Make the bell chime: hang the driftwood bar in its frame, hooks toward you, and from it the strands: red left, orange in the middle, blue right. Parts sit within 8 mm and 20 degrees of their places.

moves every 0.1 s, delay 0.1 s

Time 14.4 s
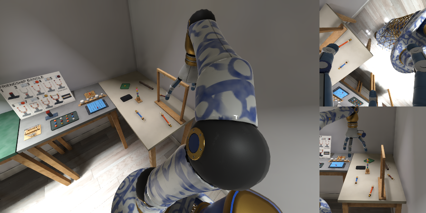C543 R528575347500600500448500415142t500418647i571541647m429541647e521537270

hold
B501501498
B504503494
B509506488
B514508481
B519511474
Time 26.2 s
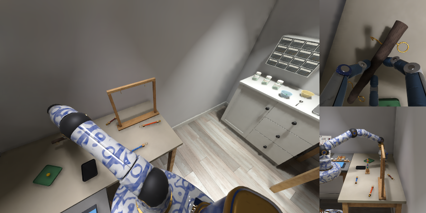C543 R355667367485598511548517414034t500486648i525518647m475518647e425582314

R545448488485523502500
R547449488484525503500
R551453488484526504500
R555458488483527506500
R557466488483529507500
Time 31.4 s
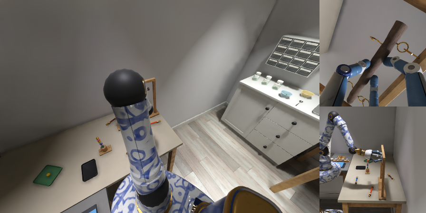C543 R452619409453527584487404523035t500485649i525518647m475518647e479538307

R500498501t500499499i502501500m498501500
R500497501t500498499i503501500m497502500
R500496501t500493499i506502500m494502500
Rt500482498i510504500m490504500
R500499500t500477498i514505500m486505500
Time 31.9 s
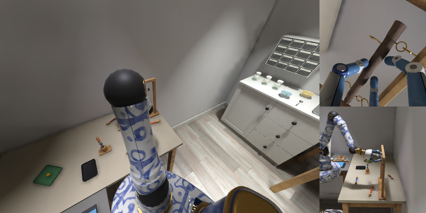C543 R452618410452527584487404523050t500476647i531521647m469521647e479538306

Rt500484499i510503500m490503500
Rt500493500i505501500m495501500
R501499499t500504500i497497499m503497499
R504498492i491494500m509494500
R508497482499500500500t500502500i497498500m503498500
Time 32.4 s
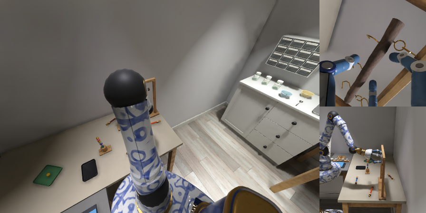C543 R452618409453527584487404523068t500463647i538522647m461522647e480538306

R505499470496497500500t500506499i492496499m508496499
R497503460492493501500t500501500i497499500m503498500
R485508453487488499500t500502500i497498500m503498500
R474513450483484497500t500505499i492495498m508495498
R467515454481481494500t500498500i499499500m501499500
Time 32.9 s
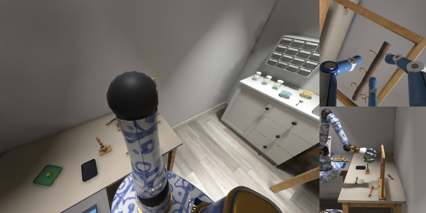C543 R448621388442540571481409536051t500468646i530517646m470517646e488533292

R463517461481481492500
R462517471482482490500t500496501
R460517478484483489500
R458517485485485488500
R458518490486487487500
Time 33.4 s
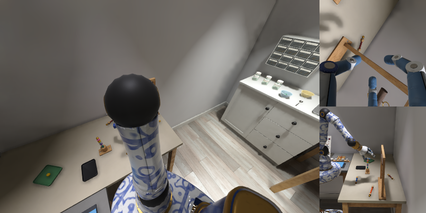C543 R430629373434565539457426551053t500465647i530517646m470517646e487533290

R457520494487489487500
R456523498488491486500
R454527504489493484500
R454531511491495482500
R457538519493498480500
